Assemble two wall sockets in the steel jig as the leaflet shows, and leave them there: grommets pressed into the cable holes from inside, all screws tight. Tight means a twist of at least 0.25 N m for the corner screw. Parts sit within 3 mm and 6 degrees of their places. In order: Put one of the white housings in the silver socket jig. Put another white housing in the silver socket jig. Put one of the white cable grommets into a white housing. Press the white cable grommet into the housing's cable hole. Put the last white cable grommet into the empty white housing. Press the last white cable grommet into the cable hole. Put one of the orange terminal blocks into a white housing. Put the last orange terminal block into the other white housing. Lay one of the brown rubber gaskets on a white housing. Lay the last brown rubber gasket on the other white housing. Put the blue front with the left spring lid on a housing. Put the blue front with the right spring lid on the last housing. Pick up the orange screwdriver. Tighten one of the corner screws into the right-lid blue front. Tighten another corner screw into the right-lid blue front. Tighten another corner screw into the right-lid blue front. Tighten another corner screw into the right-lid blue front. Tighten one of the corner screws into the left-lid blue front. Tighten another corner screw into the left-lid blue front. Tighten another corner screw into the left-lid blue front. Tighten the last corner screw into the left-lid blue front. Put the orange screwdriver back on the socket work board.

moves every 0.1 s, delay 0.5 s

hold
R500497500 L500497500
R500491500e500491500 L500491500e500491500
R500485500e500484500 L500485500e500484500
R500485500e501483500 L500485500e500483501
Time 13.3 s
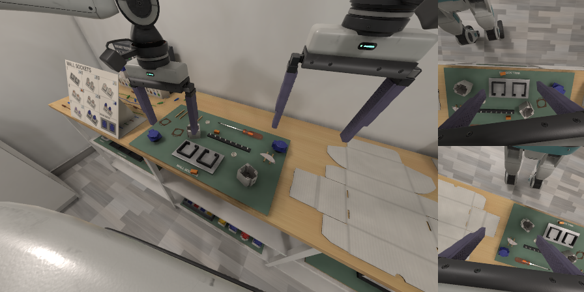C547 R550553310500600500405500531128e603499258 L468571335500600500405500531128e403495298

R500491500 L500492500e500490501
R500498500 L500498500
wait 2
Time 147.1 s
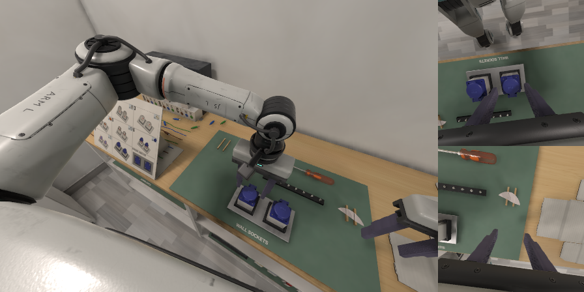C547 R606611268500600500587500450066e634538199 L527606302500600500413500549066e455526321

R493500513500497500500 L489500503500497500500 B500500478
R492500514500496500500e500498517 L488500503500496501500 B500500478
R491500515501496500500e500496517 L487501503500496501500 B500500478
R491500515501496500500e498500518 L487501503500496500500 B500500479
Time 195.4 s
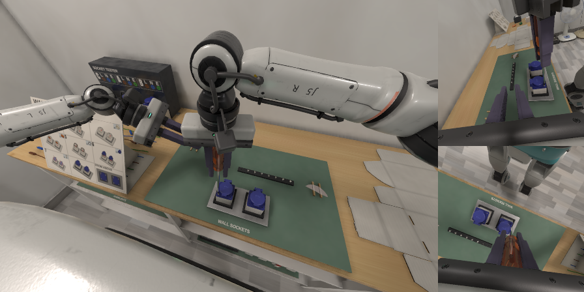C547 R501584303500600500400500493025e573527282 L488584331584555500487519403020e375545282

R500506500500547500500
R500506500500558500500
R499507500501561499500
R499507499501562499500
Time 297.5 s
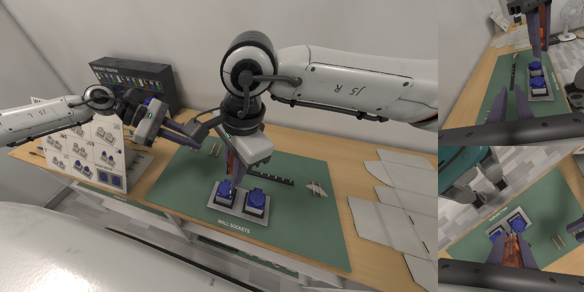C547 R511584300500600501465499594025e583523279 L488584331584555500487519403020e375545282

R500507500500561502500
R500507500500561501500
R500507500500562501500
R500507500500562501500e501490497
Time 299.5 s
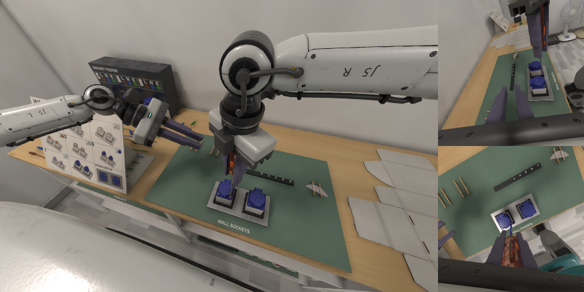C547 R511584300500600500567500426025e582511276 L488584331584555500487519403020e375545282

R500500500500440500500
R500500500500440500500
R500500500500441500500
R500500500500441500500
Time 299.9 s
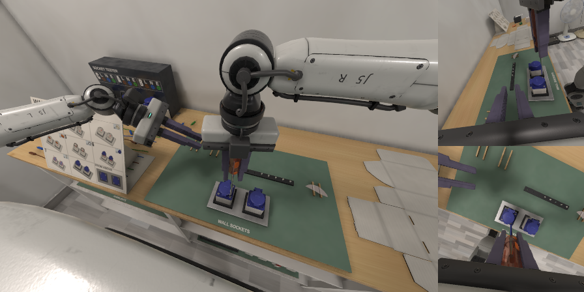C547 R511584300500600500600500506025e582516277 L488584331584555500487519403020e375545282

R500500500500441500500
R500500500499441500500
R500500501499440500500
R500500501500440500500
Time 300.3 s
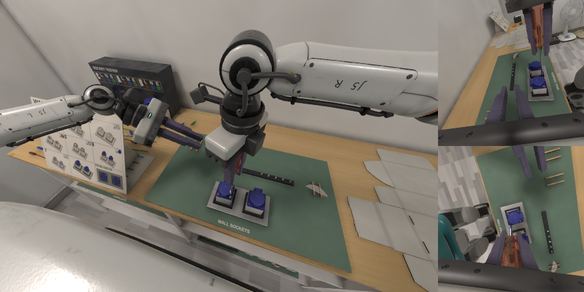C547 R511584300500600500557500582025e583521279 L488584331584555500487519403020e375545282

R500500500500440500500
R500500500500441500500
R500500500500441500500
R500500500500441500500
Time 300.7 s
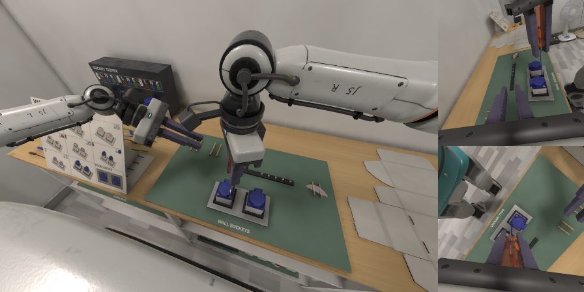C547 R511584300500600500472500596025e582524279 L488584331584555500487519403020e375545282

R500500500500440500500
R500499500500440500500
R499500500500445500500
R499504500500466500500
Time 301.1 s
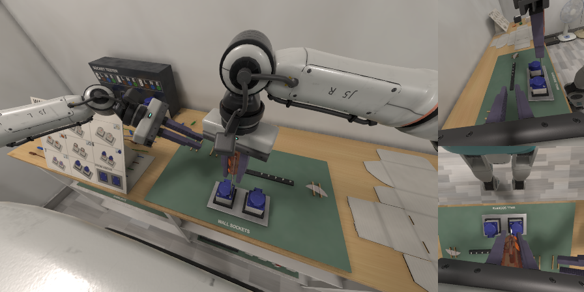C547 R511584301500600500407500538025e582527280 L488584331584555500487519403020e375545282

R500507500500492500500
R500507500500522500500
R500507500500547500500
R501507499501559500500
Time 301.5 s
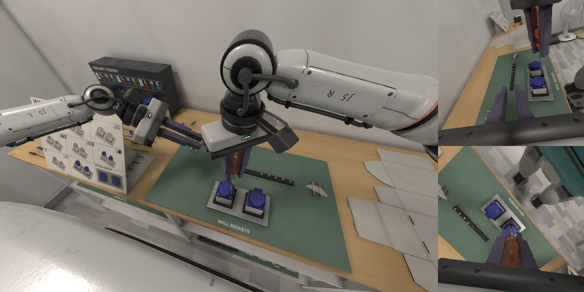C547 R511584300500600500413500451025e582530280 L488584331584555500487519403020e375545282

R501507499501561501500
R501507499500562501500
R501507500500562501500e504495498
R501507500500562501500
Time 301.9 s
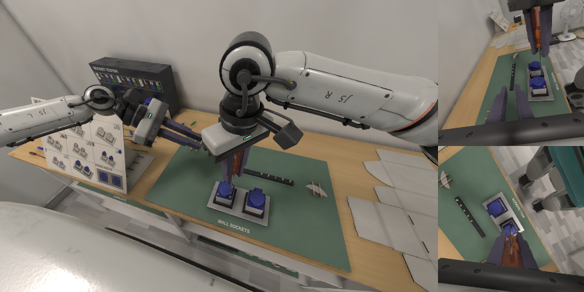C547 R511584301500600500411500454025e582530280 L488584331584555500487519403020e375545282

R501507500500562501500
R500507500500561501500
R500507500500561501500
R500507500500562501500
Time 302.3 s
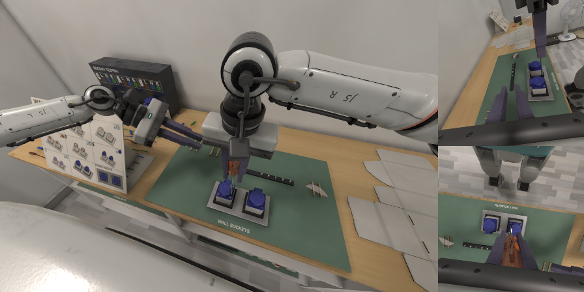C547 R511584300500600501409499541025e583529280 L488584331584555500487519403020e375545282

R501507500500562501500
R501507500500562501500
R500507500500562501500
R500507500500562501500
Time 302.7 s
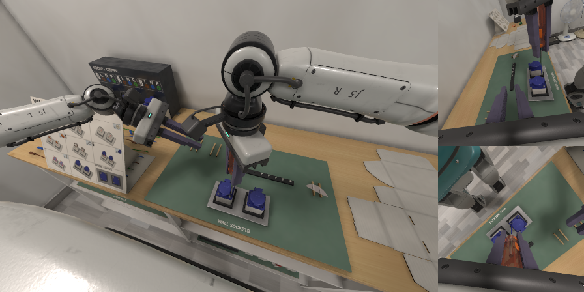C547 R511584300500600501475499597025e583525279 L488584331584555500487519403020e375545282

R500507500500561501500
R500507500500561501500
R500507500500562501500
R500507500500562501500
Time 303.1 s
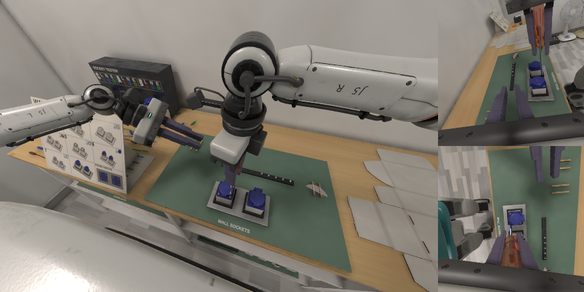C547 R511584300500600501561499580025e583523279 L488584331584555500487519403020e375545282

R500507500500562501500
R500507500500562501500
R500507500500557501500
R500507500500536501500
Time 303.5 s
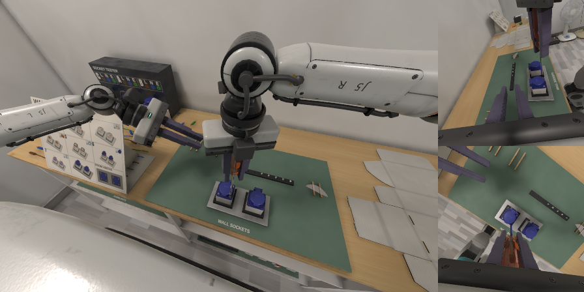C547 R511584300500600501600500502025e583520278 L488584331584555500487519403020e375545282

R500507500500514501500
hold
hold
R500503501499502500500
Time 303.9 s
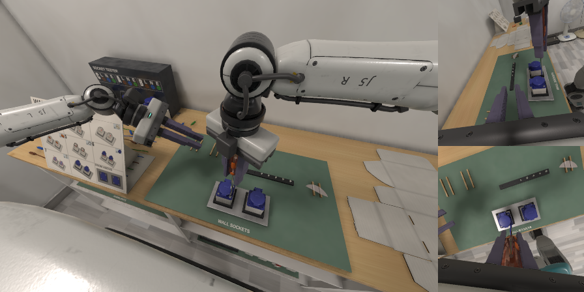C547 R511584300500600501564501423025e583516278 L488584331584555500487519403020e375545282

R500500502499498500500
R500500501499477500500
R500499500500454500500
R500499500500443500500
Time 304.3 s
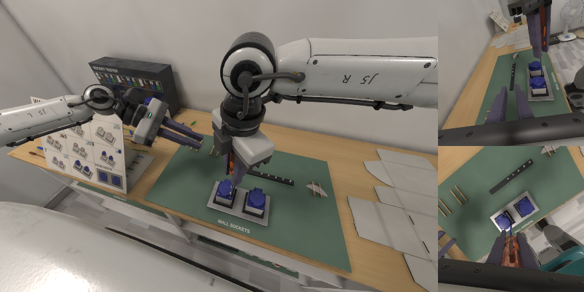C547 R511584300500600501547501412025e583515277 L488584331584555500487519403020e375545282

R500500500500440500500
R500500500500440500500
R500500500500441500500
R500500500500441500500
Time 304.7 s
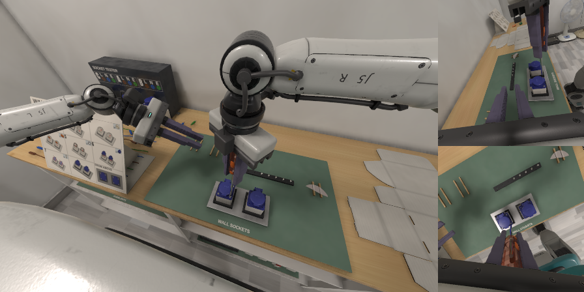C547 R511584300500600500567500426025e583516277 L488584331584555500487519403020e375545282

R500500500500441501500
R501500500500440501500
R501500500500440500500
R500500500500441500500
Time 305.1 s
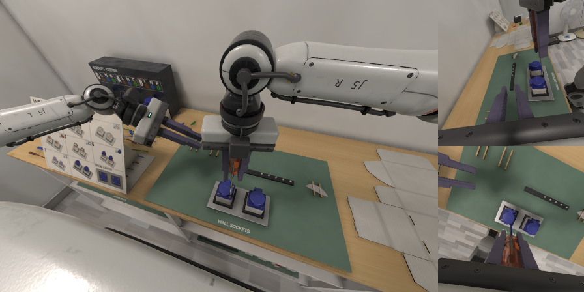C547 R511584300500600500600500506025e583520278 L488584331584555500487519403020e375545282

R499500500500441500500
R500500500500441500500
R500500501500440500500
R500500501500440500500
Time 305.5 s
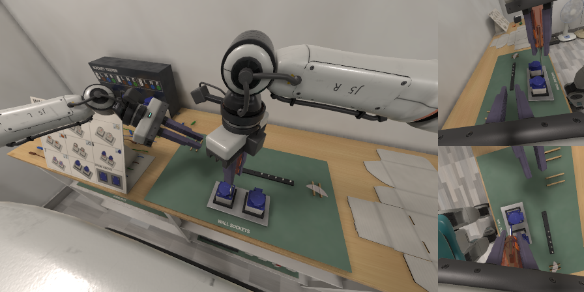C547 R511584300500600500557501582025e583524279 L488584331584555500487519403020e375545282

R500500500500441500500
R500500499500441500500
R500500500500440500500
R500500500500440500500
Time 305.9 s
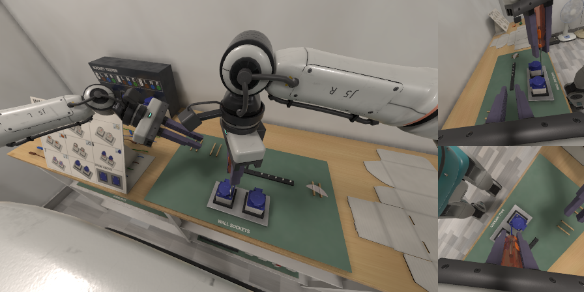C547 R511584300500600500472500596025e582527280 L488584331584555500487519403020e375545282

R500500500500441500500
R499500500500441500500e501491499
R499500500500445500500e502486498
R500503500500465500500
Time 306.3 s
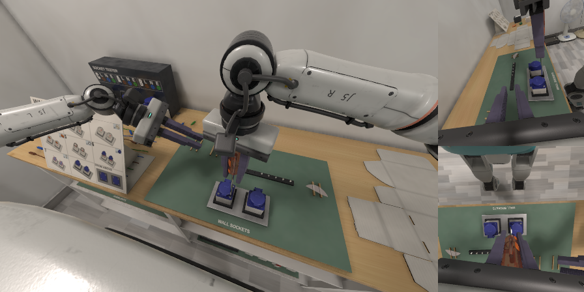C547 R511584300500600500407500537025e582529280 L488584331584555500487519403020e375545282

R500507500500492500500
R500507500500523500500
R501507500500547500500
R501507500500558501500
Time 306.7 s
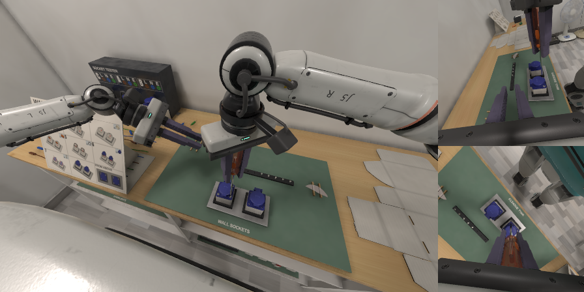C547 R511584300500600500413500451025e582529280 L488584331584555500487519403020e375545282

R501507499501561501500
R501507499501562501500
R501507500500562501500
R501507500500562501500
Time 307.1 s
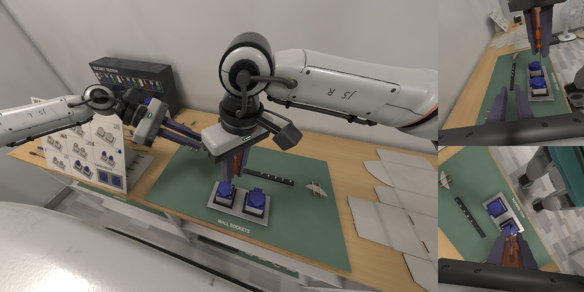C547 R511584301500600500411500455025e582527280 L488584331584555500487519403020e375545282

R501507500500562501500
R501507500500561501500
R500507500500561501500
R500507500500562501500
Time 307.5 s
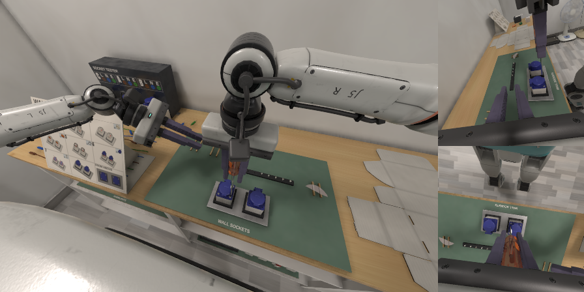C547 R511584300500600501409499541025e583525279 L488584331584555500487519403020e375545282

R500507500500562501500
R500507500500562501500
R500507500500562501500e501492498
R500507500500561501500e503491497
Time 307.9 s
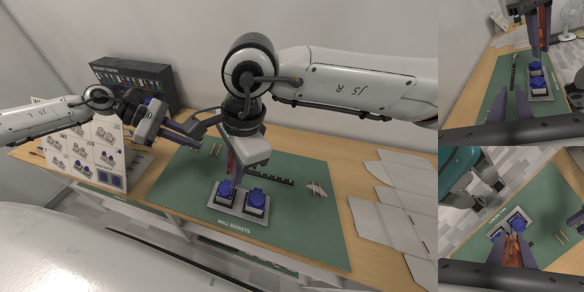C547 R511584300500600501475499597025e583523279 L488584331584555500487519403020e375545282

R500507500500561501500
R500507500500562501500
R500507500500562501500
R500507500500561501500
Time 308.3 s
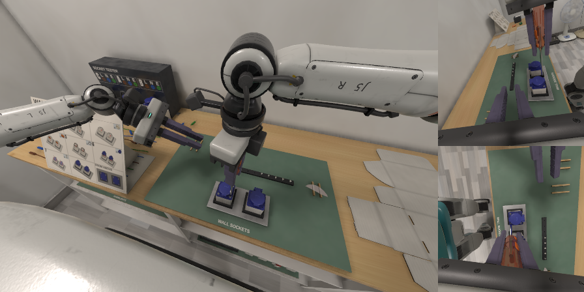C547 R511584300500600501561499579025e583520278 L488584331584555500487519403020e375545282

R500507500500561501500
R500507500500562501500
R500507500500558501500
R500507500500537501500
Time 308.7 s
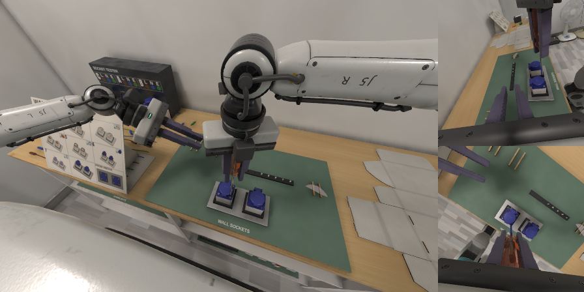C547 R511585300500600501600500502025e583515277 L488584331584555500487519403020e375545282

hold
hold
hold
R500503501499502500500
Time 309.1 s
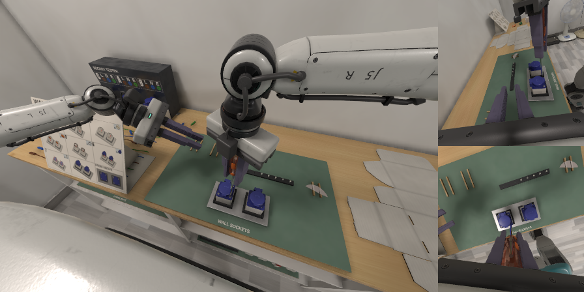C547 R511585300500600501564501423025e582511276 L488584331584555500487519403020e375545282

R499500502499498500500
R500499501499476500500
R500499500500453500500
R500500500500443500500
R500500500500441500500
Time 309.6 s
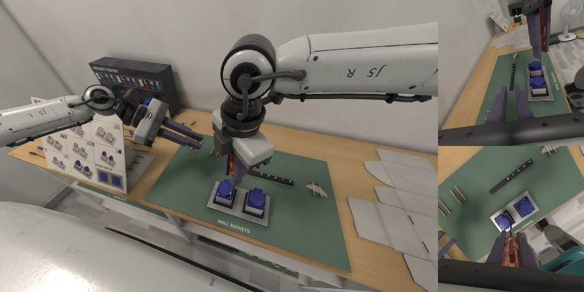C547 R511585300500600501547501412025e582509275 L488584331584555500487519403020e375545282

R500500500500441500500
R501500500500441500500
R500500500501440500500
R500500500500440500500
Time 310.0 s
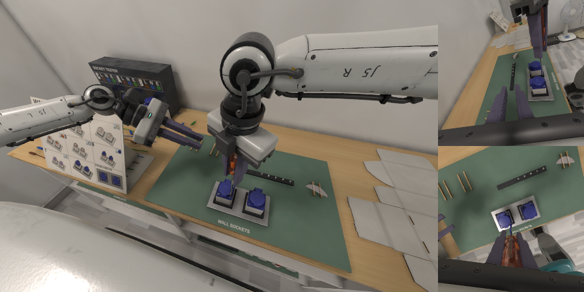C547 R511584300500600500575500434025e582512276 L488584331584555500487519403020e375545282

R500500500500441500500e501506501
R500500500500441500500
R500499500500441500500
R500500500500441500500
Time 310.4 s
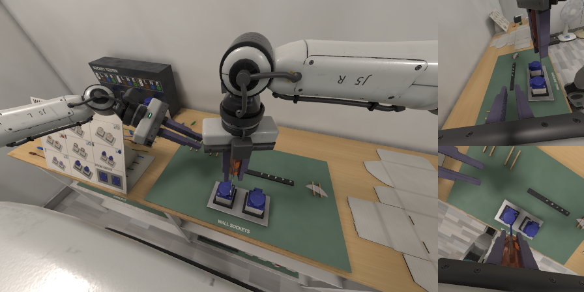C547 R511584300500600500599500517025e582517278 L488584331584555500487519403020e375545282

R500501501500440500500
R500500501499440500500
R500500500499441500500
R500500500500441500500
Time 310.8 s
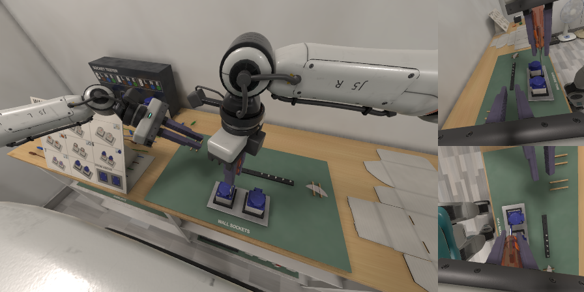C547 R511584300500600500548500588025e583520278 L488584331584555500487519403020e375545282

R500500500501440500500
R500500500500440500500
R500500500500441500500
R499499500500441500500
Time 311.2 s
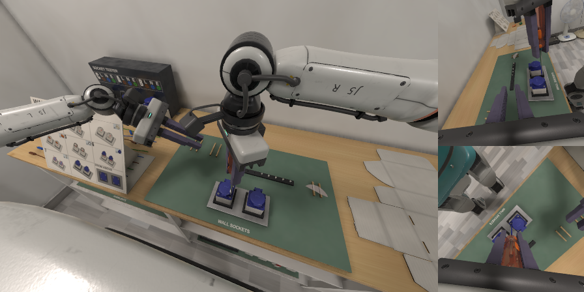C547 R511584300500600500461500592025e583524279 L488584331584555500487519403020e375545282

R499500500500440500500
R500501500500445500500
R500504500500466500500
R500506500501492500500
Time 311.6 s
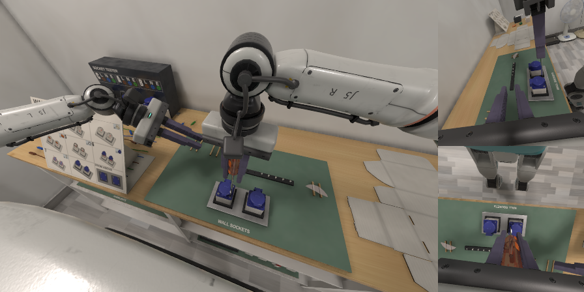C547 R511584300500600500404500526025e582527280 L488584331584555500487519403020e375545282

R500507500500523500500
R501507500500547500500
R501507500500558500500
R501507499501561501500
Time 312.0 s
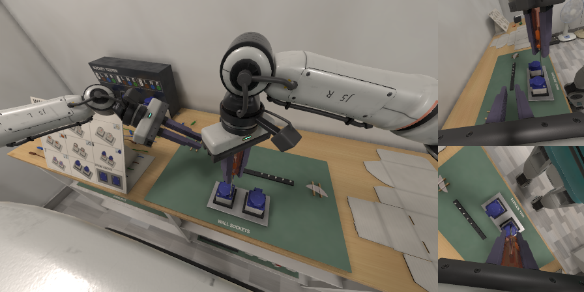C547 R511585300500600500418500443025e582529280 L488584331584555500487519403020e375545282

R501507499501562501500e505496498
R501507500500562501500e504495498
R501507500500562501500
R501507500500562501500
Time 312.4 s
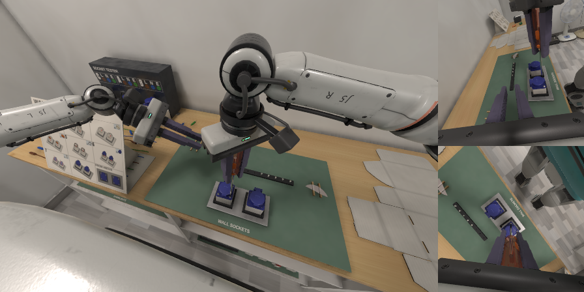C547 R511585300500600501406500465025e582529280 L488584331584555500487519403020e375545282

R501507500500561501500
R501507500500561501500
R501507500500562501500
R500507500500562501500
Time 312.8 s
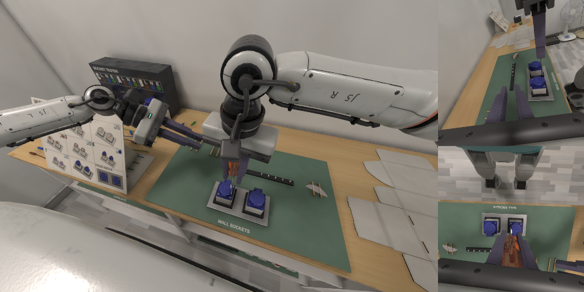C547 R511585300500600501414499551025e583526280 L488584331584555500487519403020e375545282

R500507500500562501500
R500507500500562501500
R500507500500561501500
R500507500500561501500
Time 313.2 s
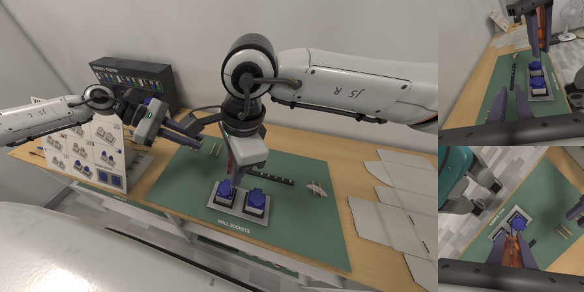C547 R511585300500600501486499599025e583524279 L488584331584555500487519403020e375545282

R500507500500562501500
R500507500500562501500
R500507500500562501500
R500507500500562501500
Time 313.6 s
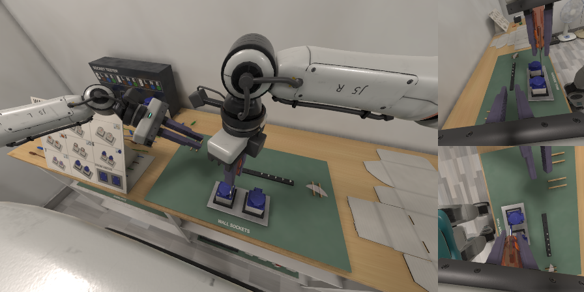C547 R511585300500600501569499572025e583521279 L488584331584555500487519403020e375545282

R500507500500561501500e501490497
R500507500500557501500e500490497
R500507500500537501500
hold
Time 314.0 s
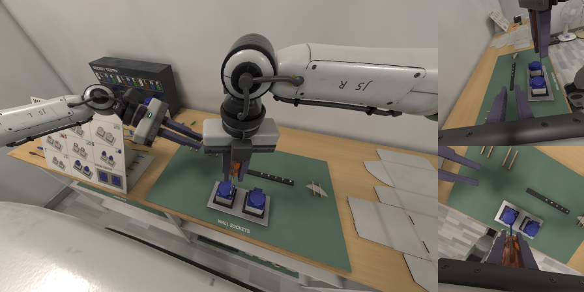C547 R511585300500600501600500491025e583518278 L488584331584555500487519403020e375545282

R500507500500504500500
hold
hold
R500503501
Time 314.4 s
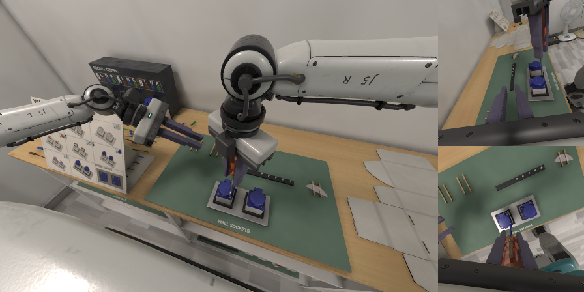C547 R511585300500600501557501418025e583514277 L488584331584555500487519403020e375545282

R500500502499497500500
R500500501499477500500
R500500500500454500500
R500499500500443500500
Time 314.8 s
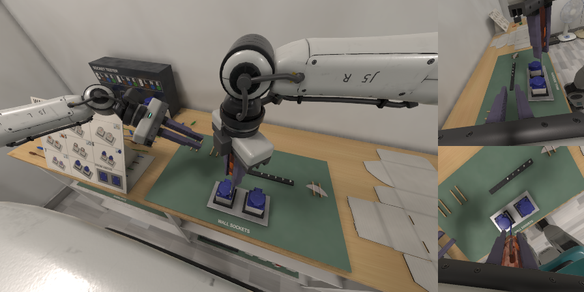C547 R511585300500600501547501412025e582513277 L488584331584555500487519403020e375545282

R500499500500441500500
R500500500500440500500
R500500500500440500500
R501500500500441500500
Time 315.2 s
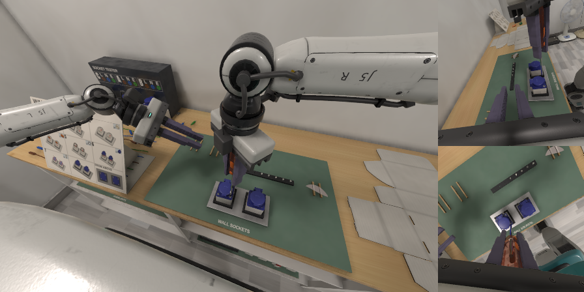C547 R511585300500600500560500420025e582514277 L488584331584555500487519403020e375545282

R501500500500441500500
R500500500500441500500
R500500500500441500500
R500500500500440500500
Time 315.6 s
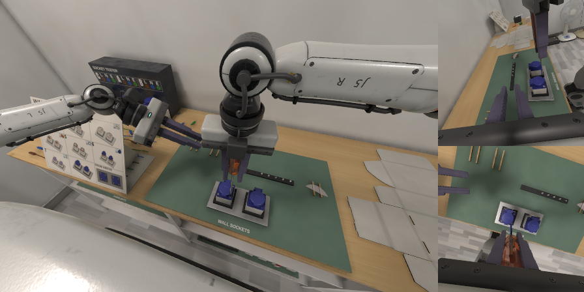C547 R511584300500600500600500495025e583518278 L488584331584555500487519403020e375545282

R500501501500440500500
R500500501500441500500
R500499500500441500500
R500500500500440500500
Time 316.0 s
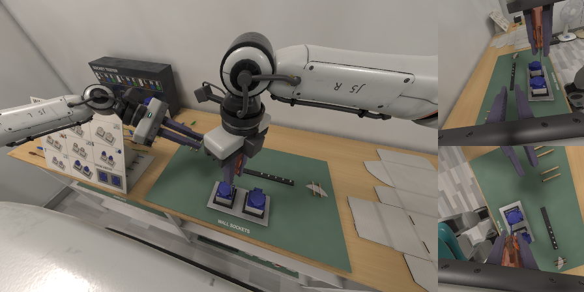C547 R511584300500600500566500575025e583522279 L488584331584555500487519403020e375545282

R500500500500440500500
R500500500500441500500
R500500500500441500500
R500500500500440499500
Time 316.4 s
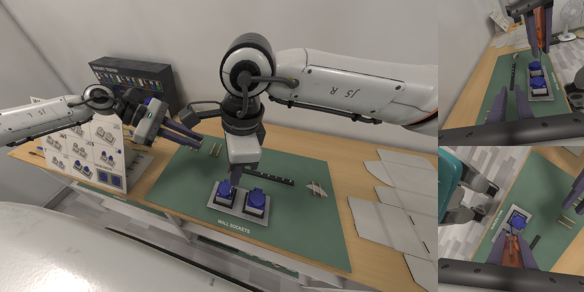C547 R511584300500600500483500598025e583526279 L488584331584555500487519403020e375545282

R499500501500440499500
R499500500500441500500
R500501500500445500500
R500504500500465500500
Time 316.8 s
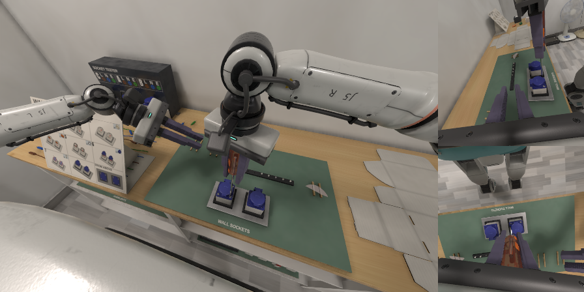C547 R511584300500600500412500548025e583528280 L488584331584555500487519403020e375545282

R500506500500492500500
R500507500500523500500
R500507500500548500500
R501507499500559501500
